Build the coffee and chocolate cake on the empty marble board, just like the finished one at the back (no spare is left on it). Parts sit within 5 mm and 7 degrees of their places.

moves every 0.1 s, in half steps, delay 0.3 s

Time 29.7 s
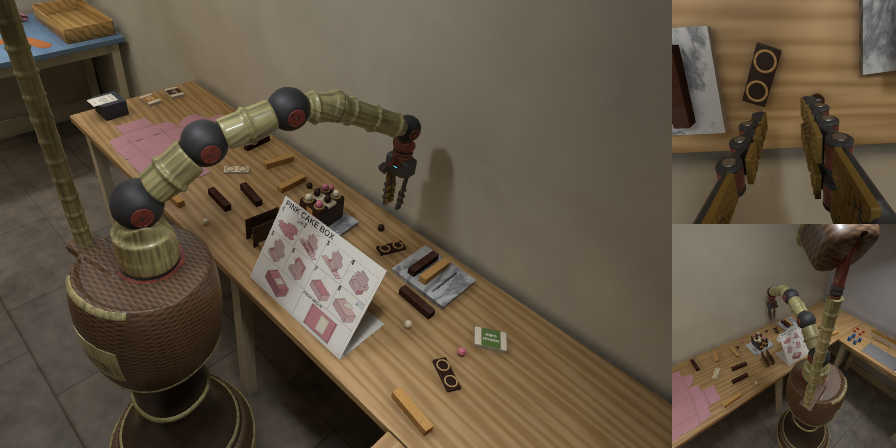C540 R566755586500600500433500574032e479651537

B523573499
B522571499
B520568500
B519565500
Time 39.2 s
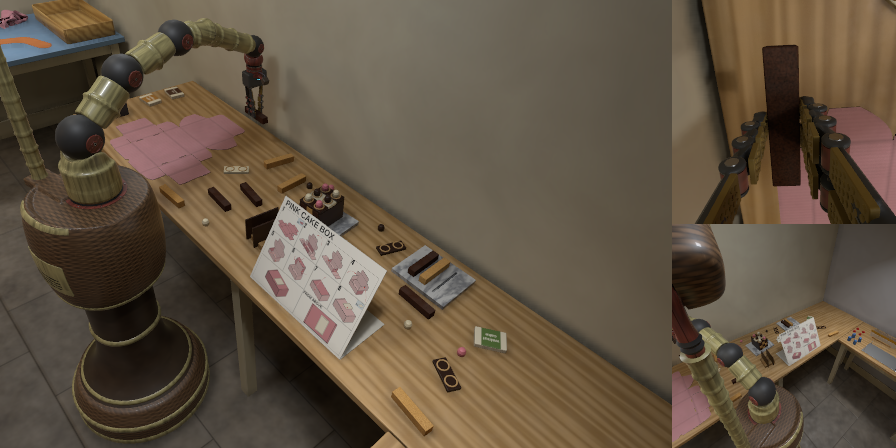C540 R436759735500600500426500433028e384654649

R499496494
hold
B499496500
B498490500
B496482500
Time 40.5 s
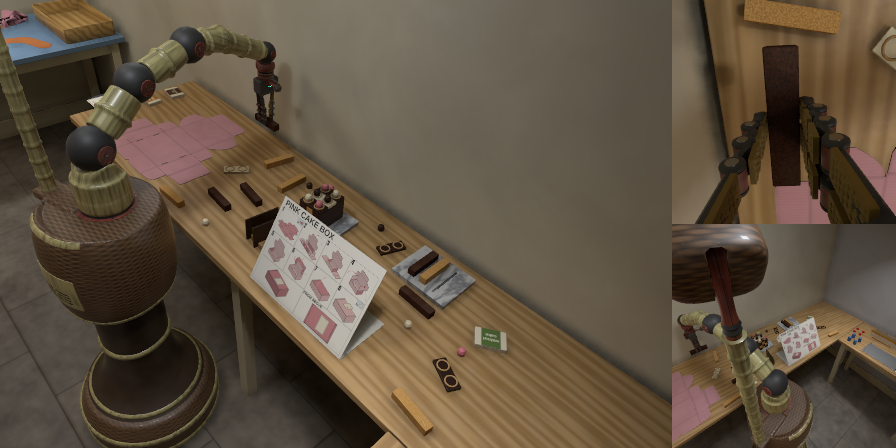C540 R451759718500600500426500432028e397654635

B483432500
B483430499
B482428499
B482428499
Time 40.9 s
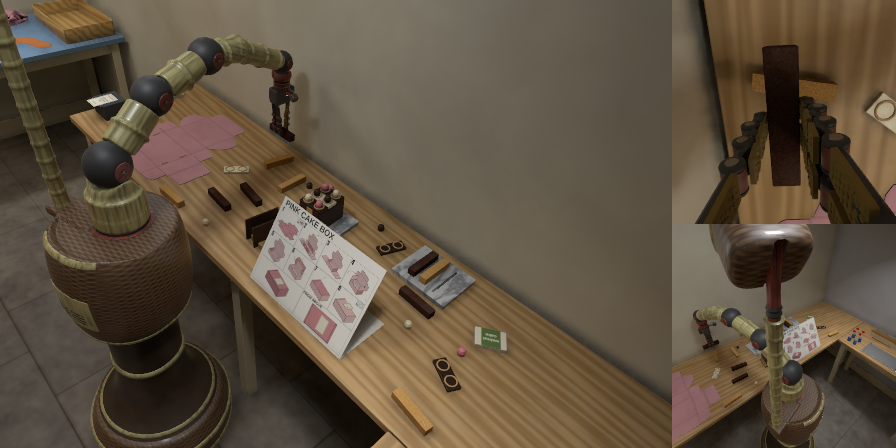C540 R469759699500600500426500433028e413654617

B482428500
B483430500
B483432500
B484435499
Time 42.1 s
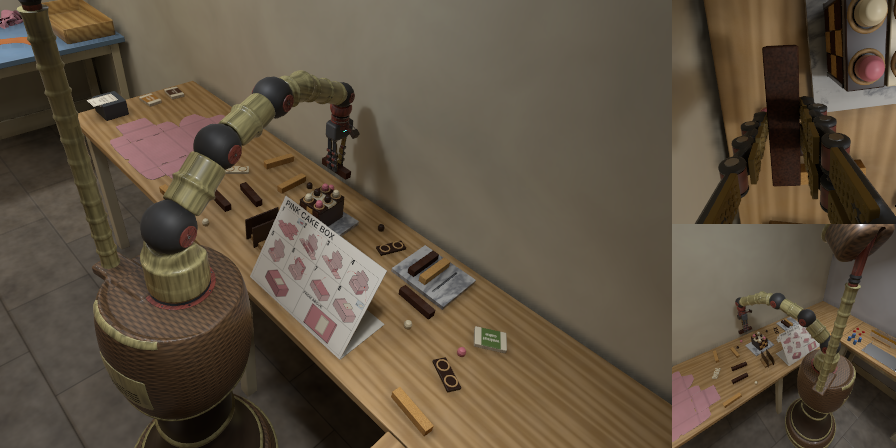C540 R523759641500600500426500433028e468654558

B497489500
hold
hold
hold
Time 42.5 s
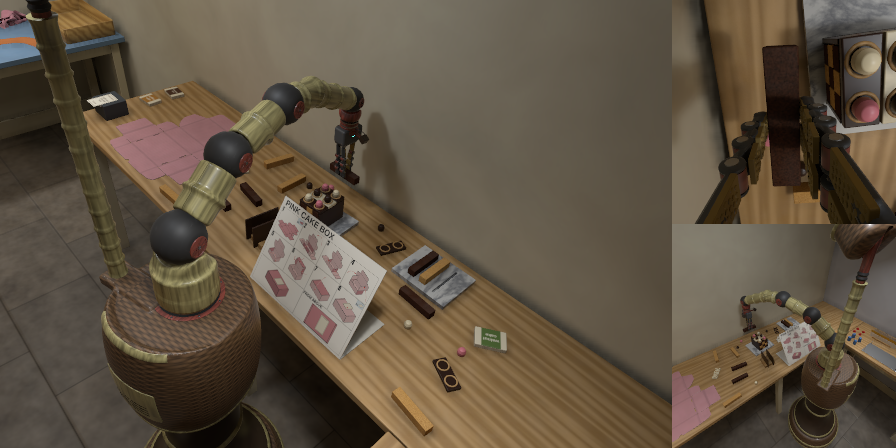C540 R529759634500600500426500433028e475654549

hold
hold
hold
R515490476500508500500
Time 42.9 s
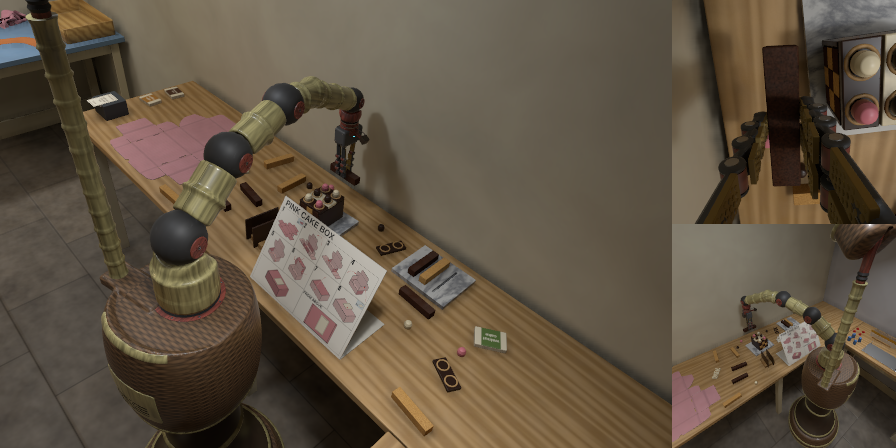C540 R529759634500600500426500433028e476654548

R531484455500518500500
R548480431500526500500
R560482417502532501500
R565490409500538500500
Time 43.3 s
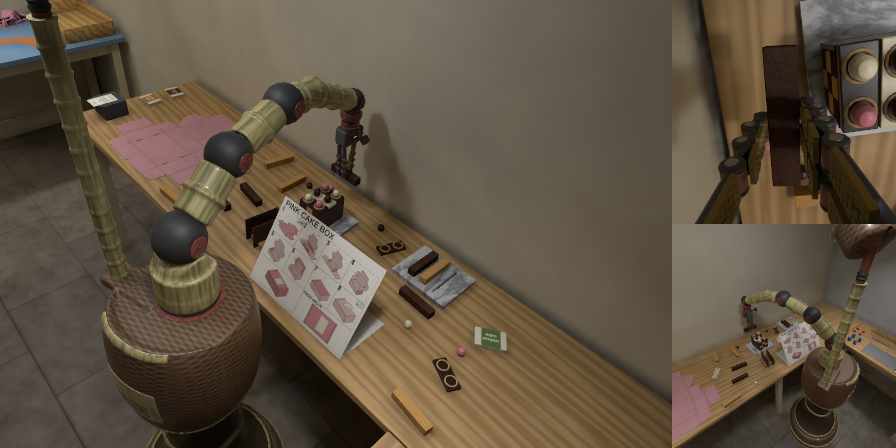C540 R531759631500600500424500435028e476653548

R568500408500540500500
R565510409500538500500
R567514410500536500500
R565518409497538501500
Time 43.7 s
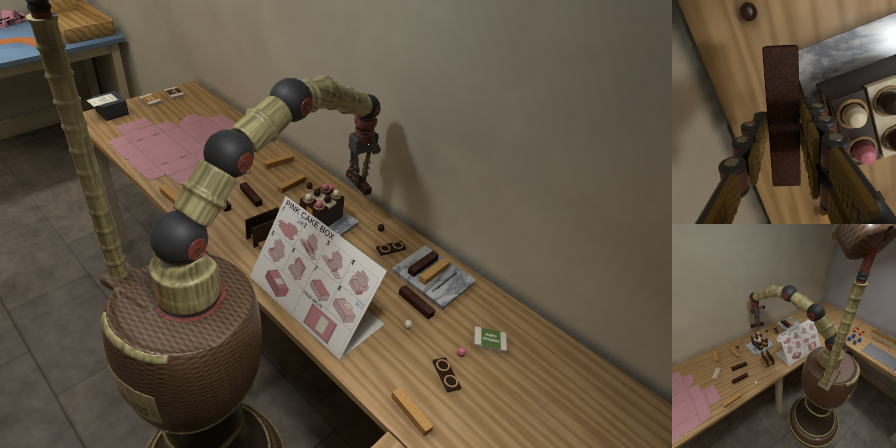C540 R543757615500600501411500455028e481646539

R566516411498538499500
R564518410500538500500
R562520409500536500500
R564518410500538500500
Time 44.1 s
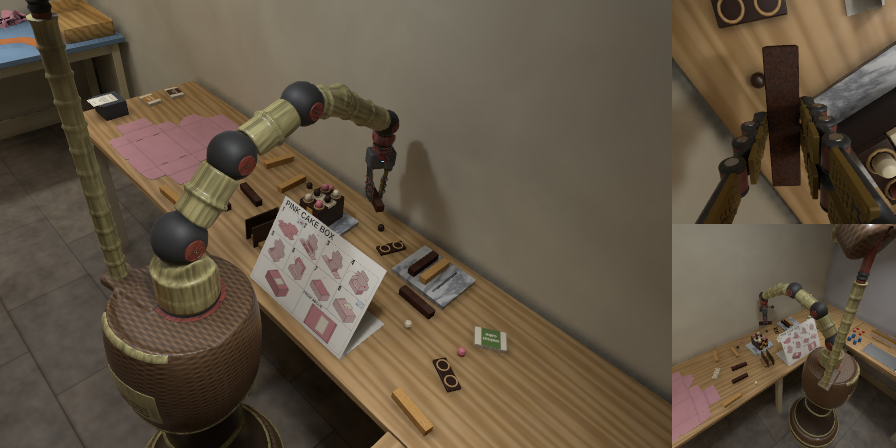C540 R556760597500600500402500480028e489644531

R564518410498538499500
R564518410498538499500
R563520412498536499500
R565518413498536499500
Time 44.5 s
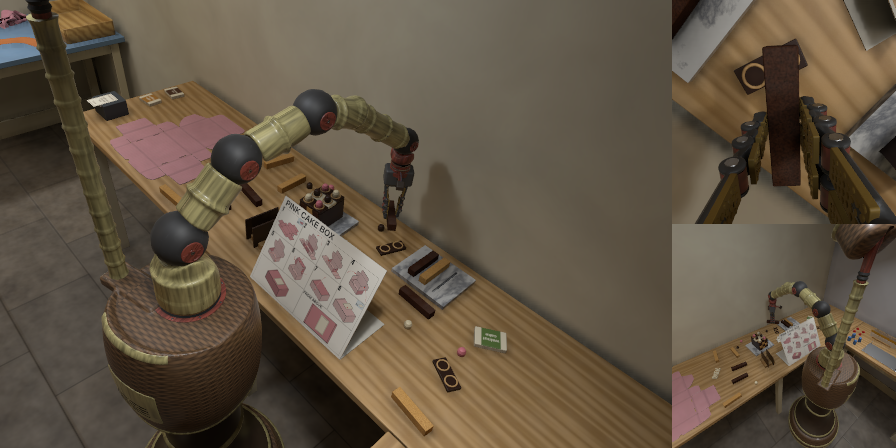C540 R568764581499600501400499503028e496644522

R563516412499538497500
R563516412501538498500
R561518411500538500500
R563518412498538499500
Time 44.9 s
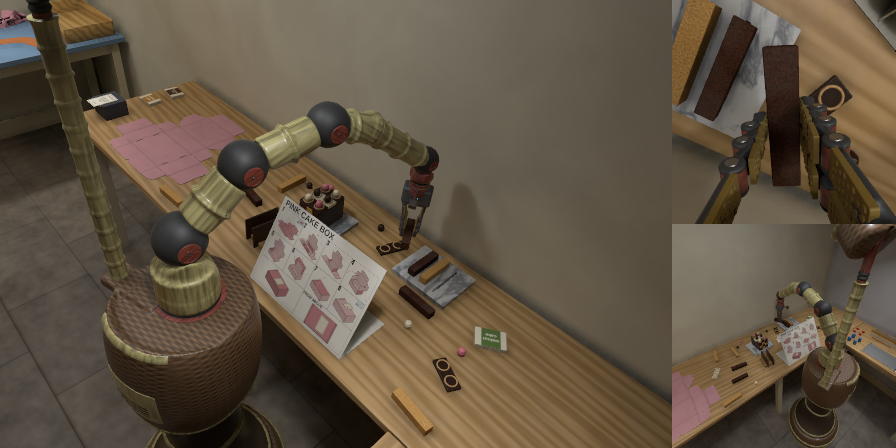C540 R584770561499600500405499532028e504648514

R563520412498536499500
R561520415498536499500
R555522421498534499500
R541524439499526497500
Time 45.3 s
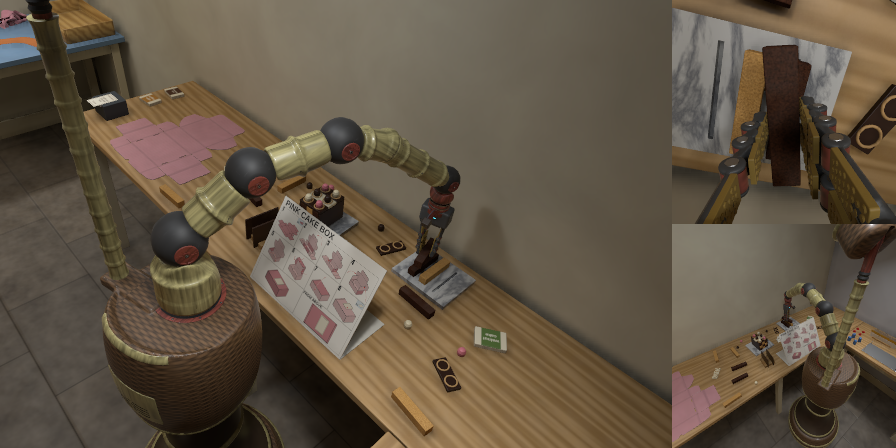C540 R597774543499600500417499556028e512653505

R528520459501516498500
R510510480501508498500
R502500494
hold
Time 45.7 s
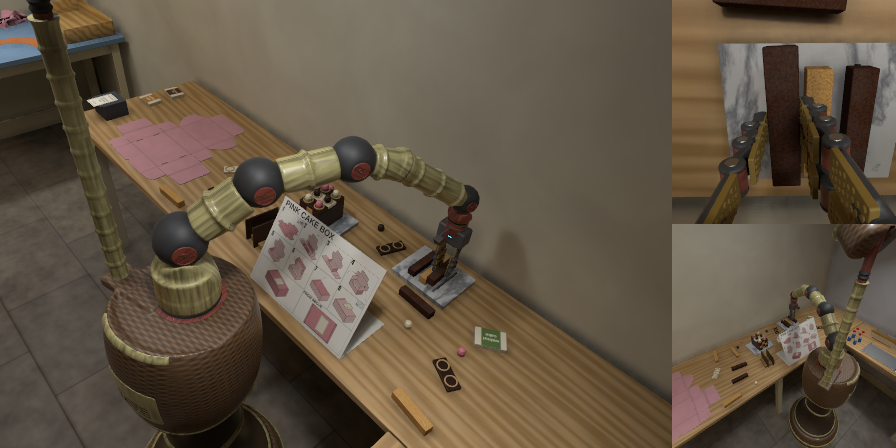C540 R607779530499600500430499571028e519660498

R496496500498500499500
hold
hold
hold
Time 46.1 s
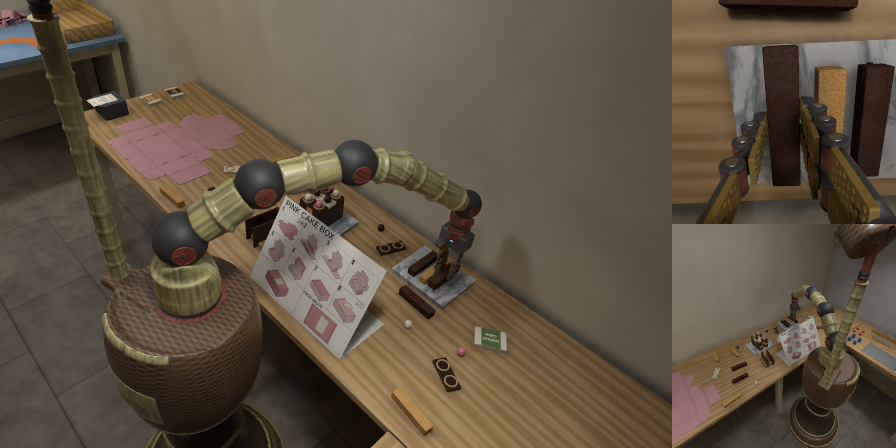C540 R609781527500600501432499574028e520662496

hold
R508506510
R519518522
R520532525
R513534517
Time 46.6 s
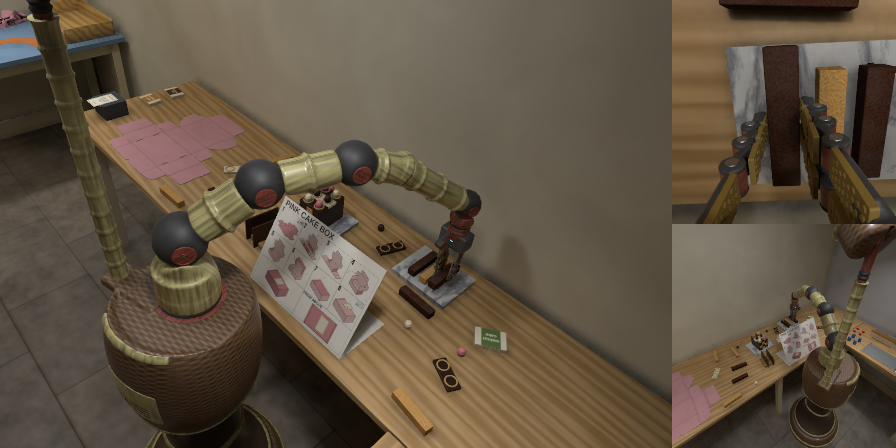C540 R609781527500600500432500574028e520662496

R505528508
R499518502501500498503
R497506498
hold
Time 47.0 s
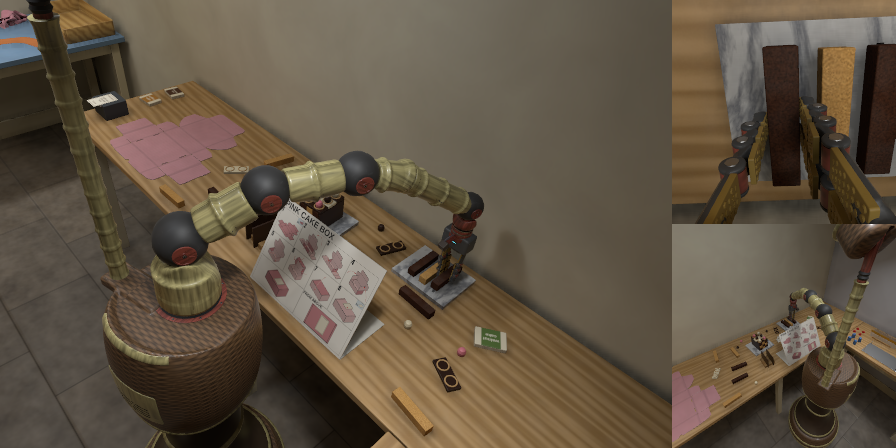C540 R613787532499600500432500574028e523672499

hold
R497498501
hold
hold
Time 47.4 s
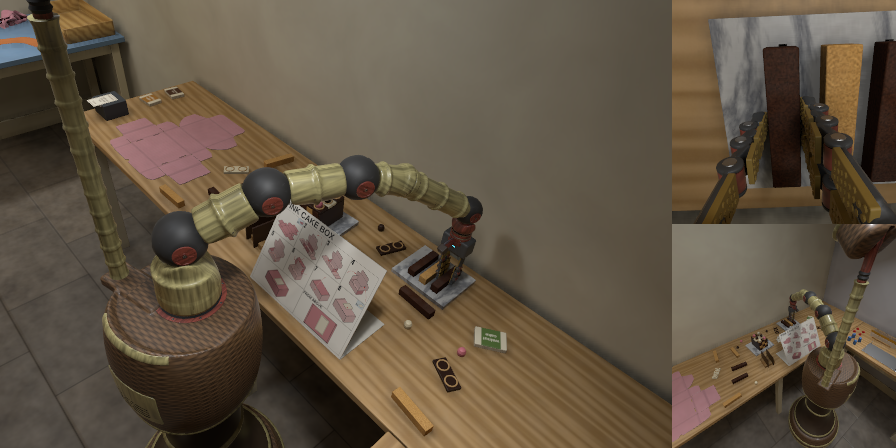C540 R613790532500600500432500574031e524674499

hold
hold
hold
hold
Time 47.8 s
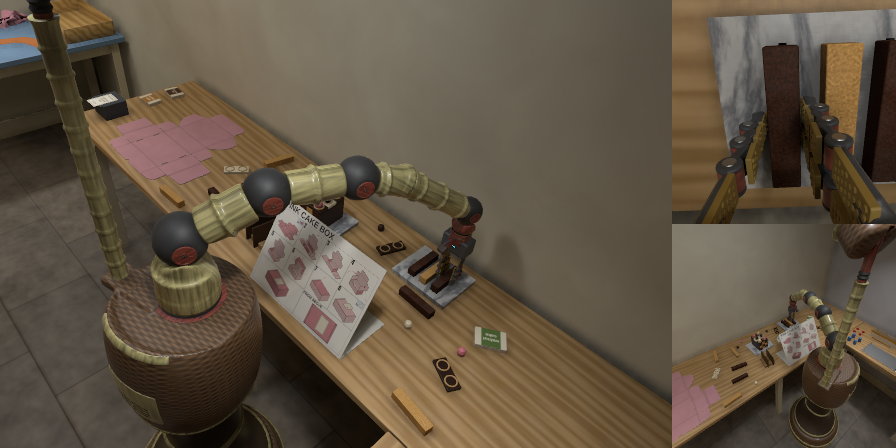C540 R613790532500600500432500574031e524674499

hold
R493494500
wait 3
R496468500
R490442505
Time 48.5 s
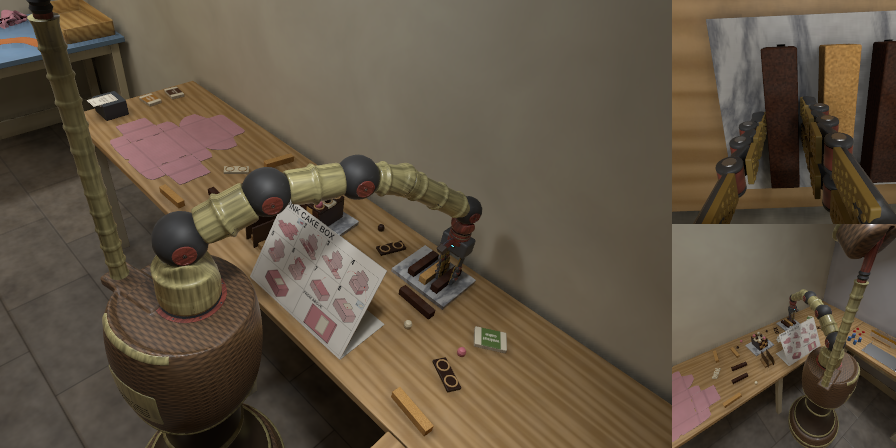C540 R613790532500600500432500574031e523674499

R466428528
R435440551499500502503
R417452568
R414460576
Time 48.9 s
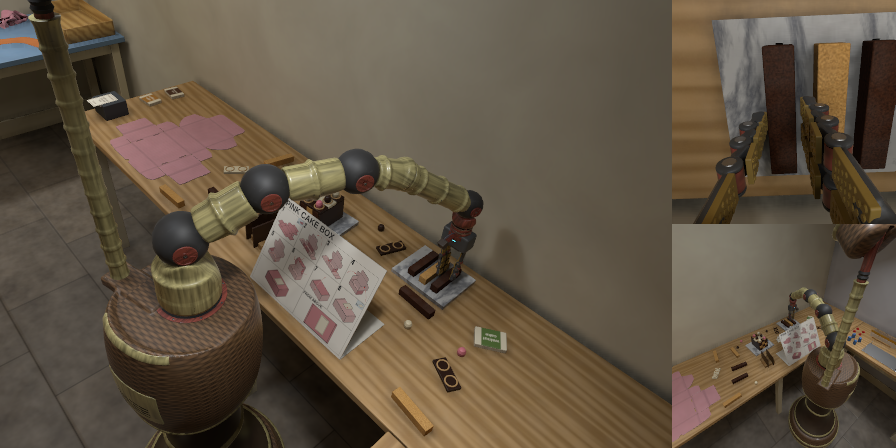C540 R612783533500600501432500574031e522669499

R411468576500498500500
R411466576500498500504
R411464574
R410464575
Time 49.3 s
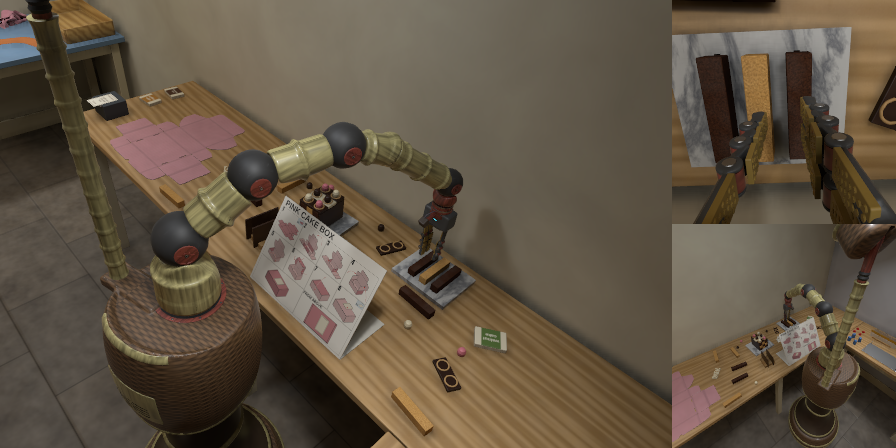C540 R596775547500600500432500574033e514656505

R410466575
R410466575
R411466574
R411466574501498503503
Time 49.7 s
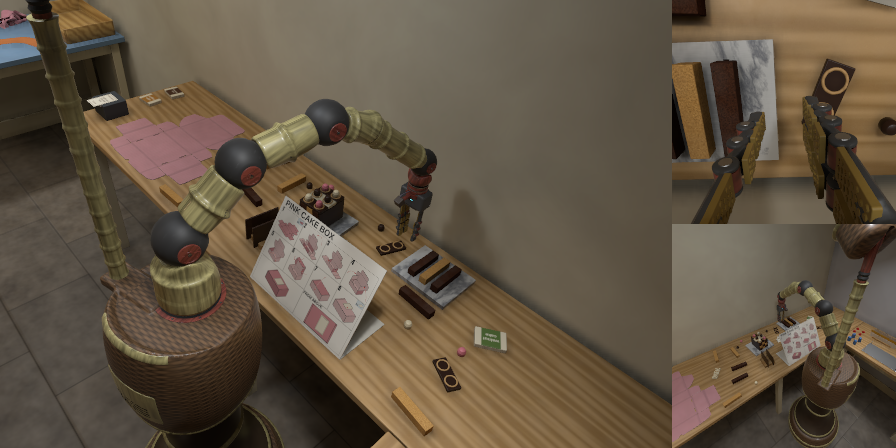C540 R578769562501600500432501573035e503645513

R410466575
R411466576502500501504
R411468576500500500500
R411466576
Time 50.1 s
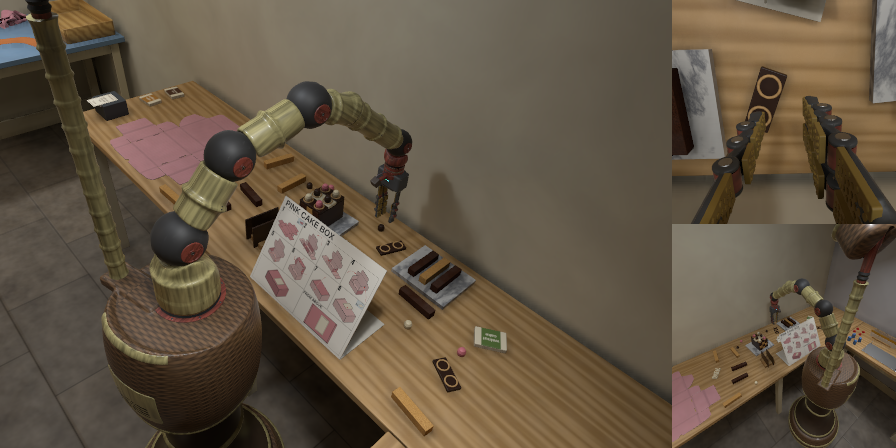C540 R561762578500600500431500573035e493638519

R410470575
R411476576
R410486575502498501500
R410494575502498501503
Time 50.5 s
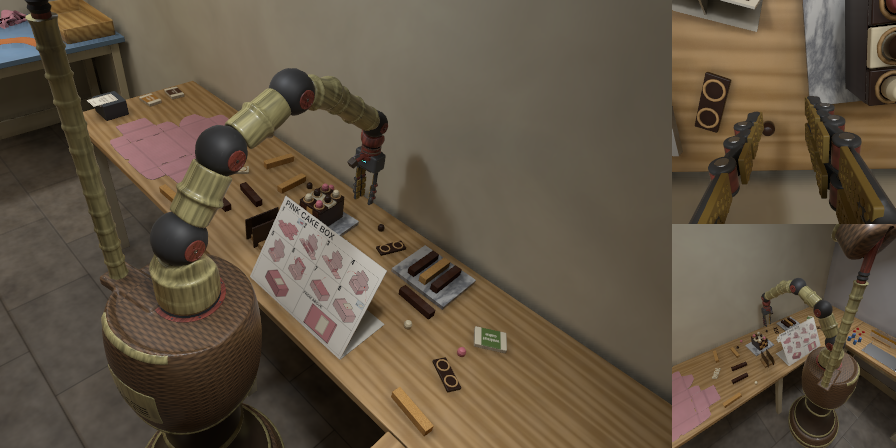C540 R543756594500600500431501573039e482634526

R410498575
R411498576502500501504
R410496578
R411496576
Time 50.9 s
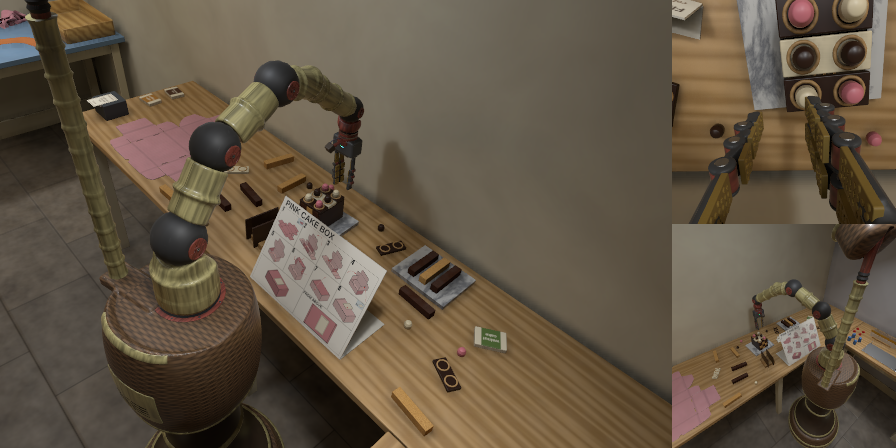C540 R525755610500600500431500572039e473633533

R410496575
R412500575502498501500
R415518571
R419538567
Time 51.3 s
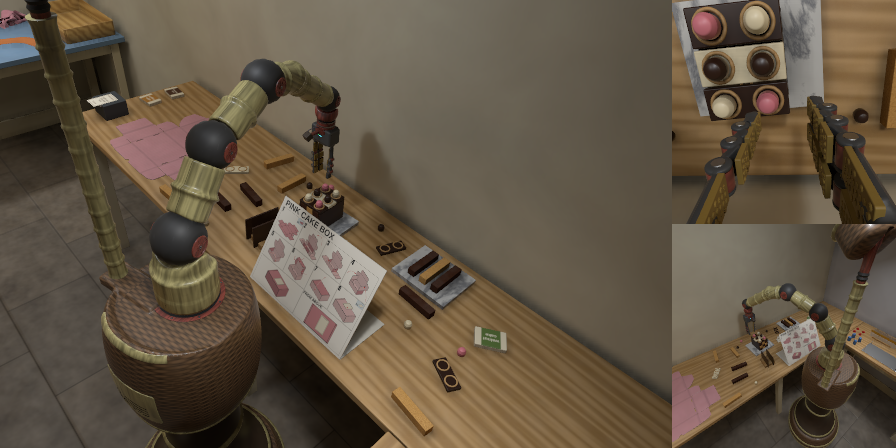C540 R507755626500600500431500572043e464636541

R427560563
R433572557
R439578551
R441572548502498501500
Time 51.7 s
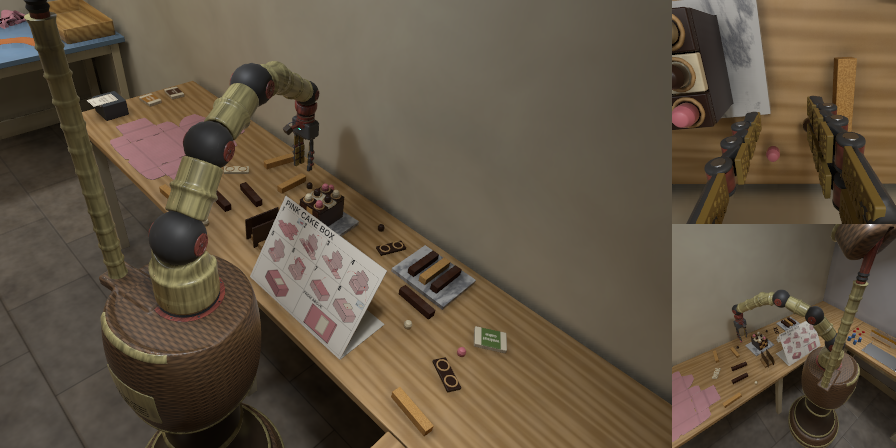C540 R489760641500600500430500571043e457643550

R452558538
R466540528
R483518513
hold
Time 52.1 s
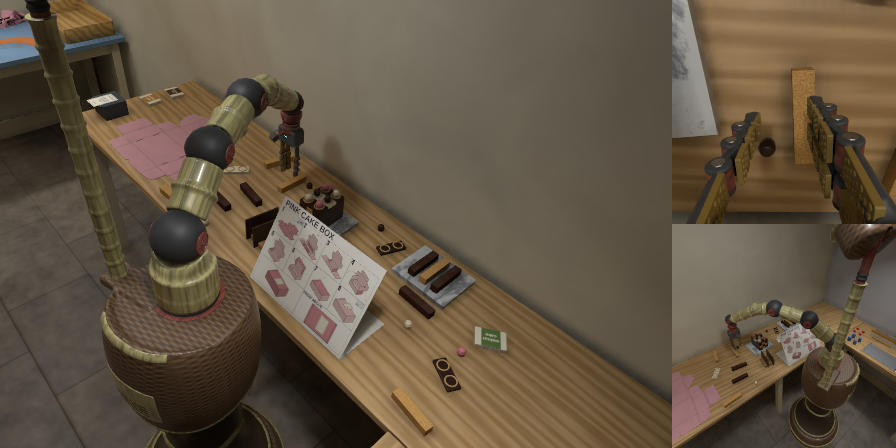C540 R477776652500600499430500571043e451658560

hold
hold
hold
hold
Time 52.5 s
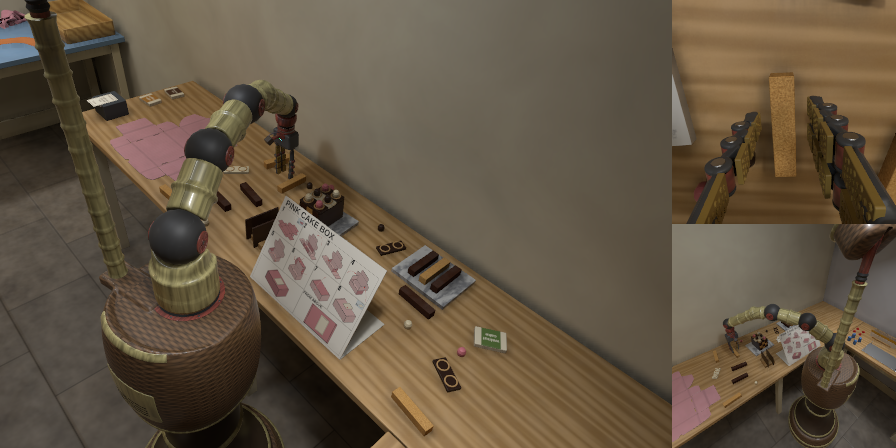C540 R473780655500600500429500571043e449664563

hold
R503496495
hold
R503496495
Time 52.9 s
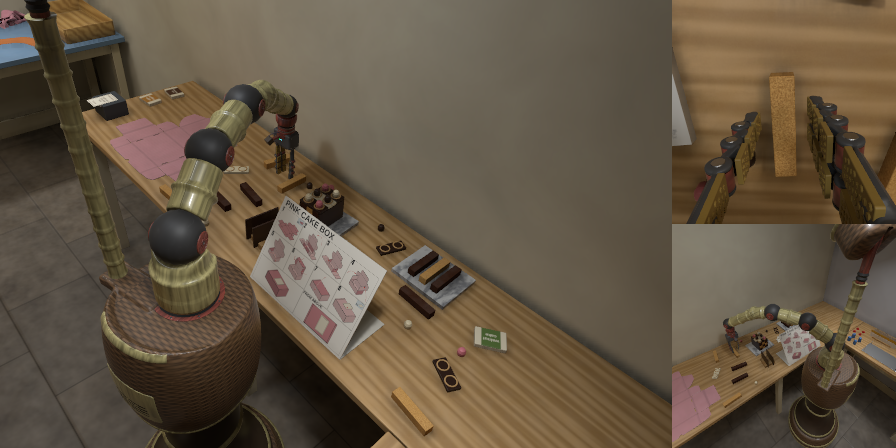C540 R473780655500600500429500571043e449664563

hold
hold
R514512509
R525528521
R529548525
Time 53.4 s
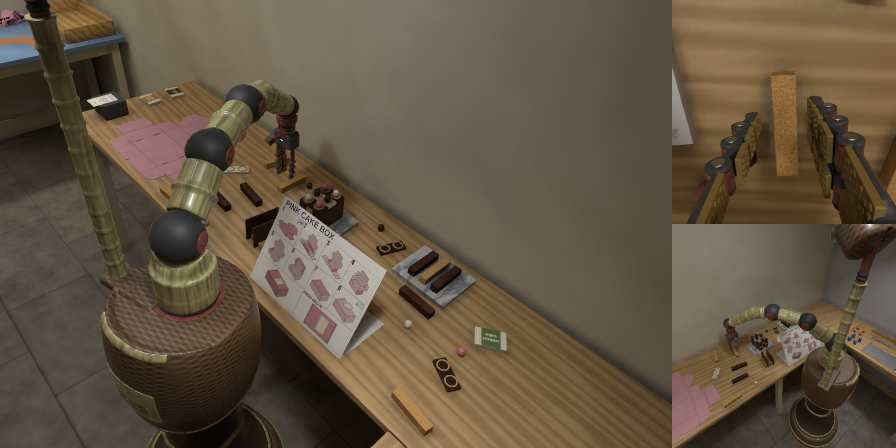C540 R474780655500600500429500571043e449664563

R522554521
R512548510
R504532500501500498500
R499512494
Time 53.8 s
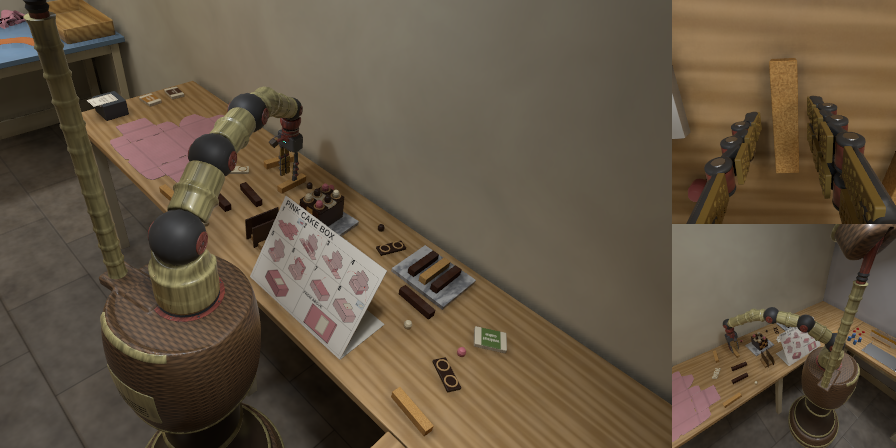C540 R478785659499600500429500571043e451673566

hold
hold
R501496498502500501484
hold
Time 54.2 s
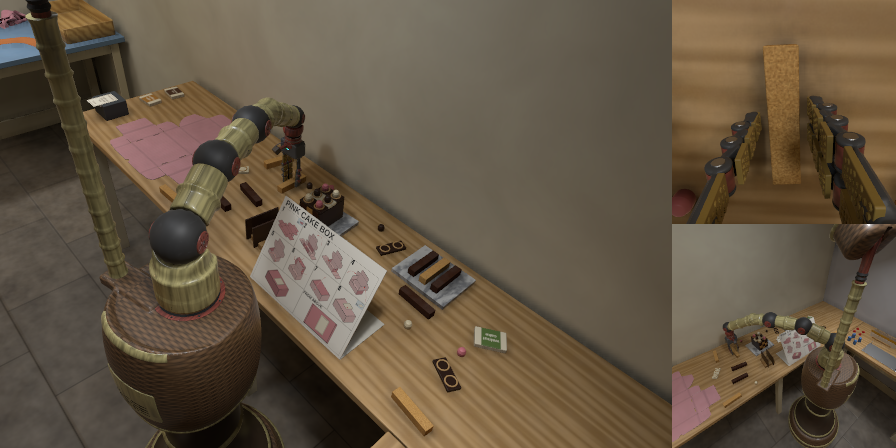C540 R479793661500600500429500571043e452681567

hold
hold
R499496494
hold
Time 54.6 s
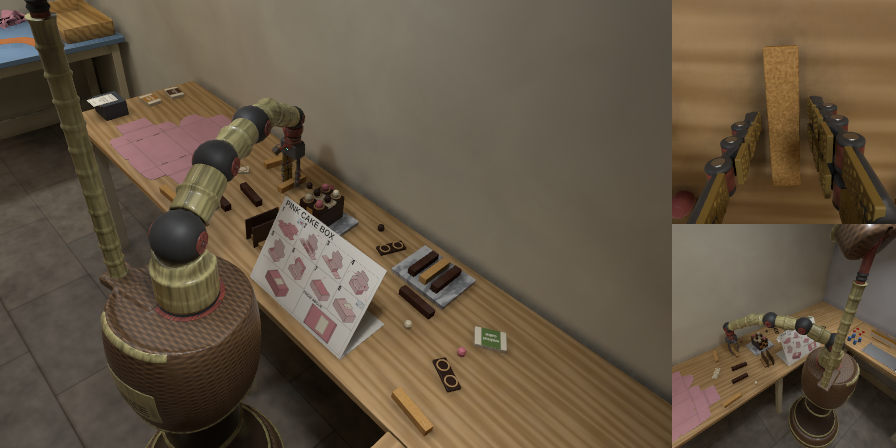C540 R479794661500600500430500571043e453681567

hold
hold
hold
hold
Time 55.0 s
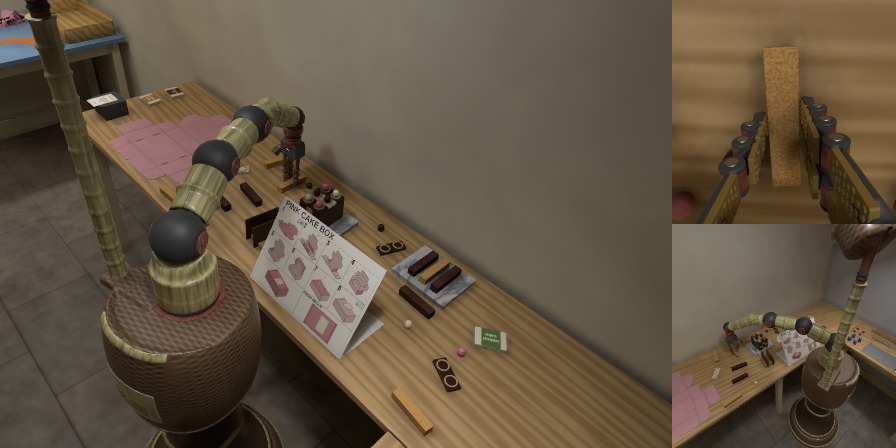C540 R479794661500600500429500571028e452681567

R500470496
R505444492
R519414477
R534410458
R549406446500502500500
R556412441
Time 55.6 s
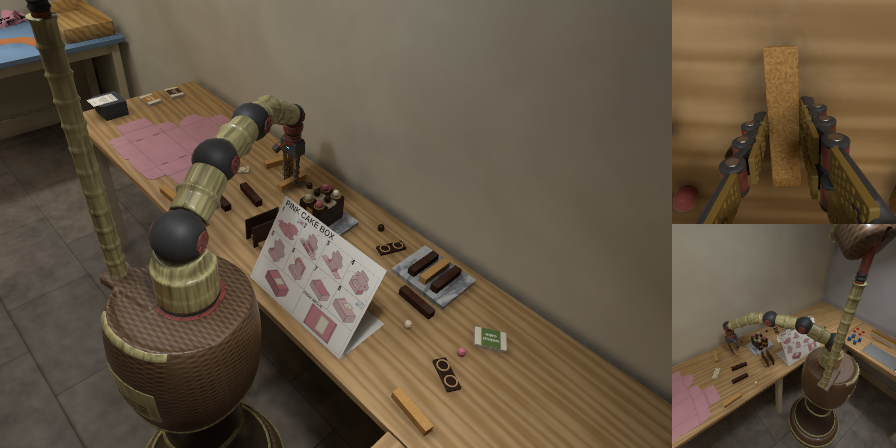C540 R480789661500600500429499571028e452677566

R558416438
R558418438
R560418436
R563424434
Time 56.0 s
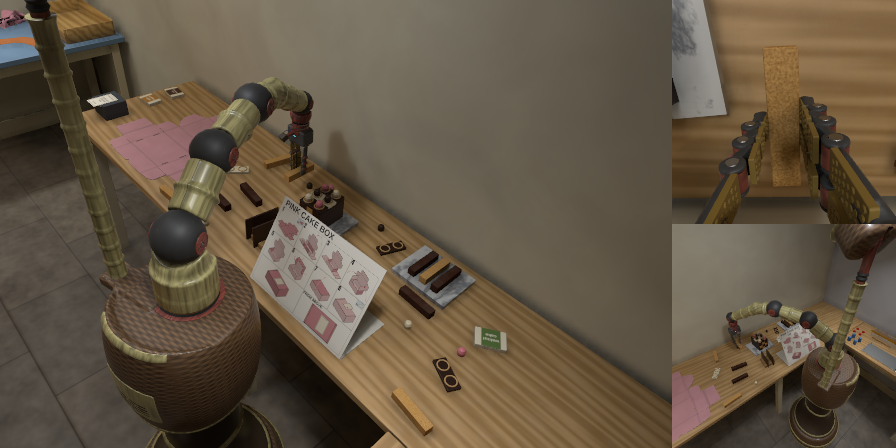C540 R488772652500600501430499571028e456659559

R569442425
R575464420
R580482416
R581492417498502499500
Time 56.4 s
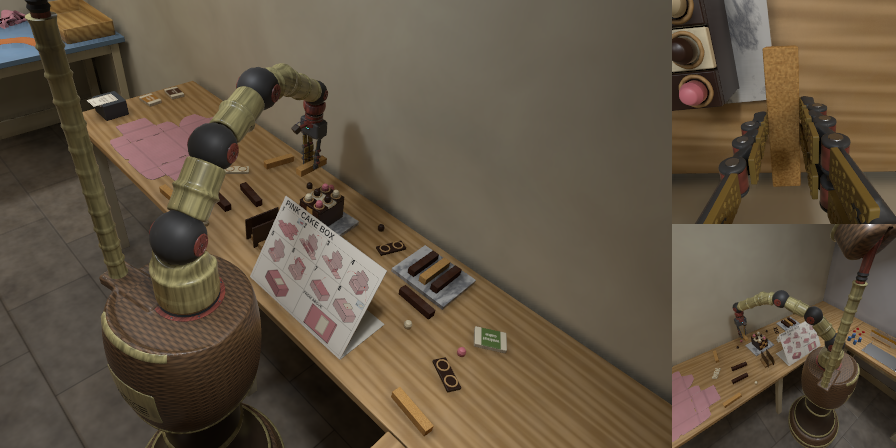C540 R500756639500600501430499571028e461644550

R581496417
R580496416
R579498413
R581498414
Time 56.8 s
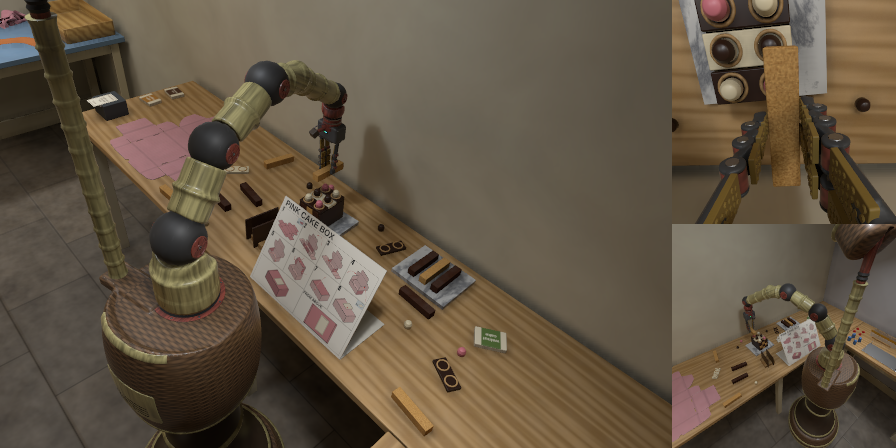C540 R516752623500600501430499572028e468636540

R580506416500502500500
R579514417
R577522416
R577524419498500499500
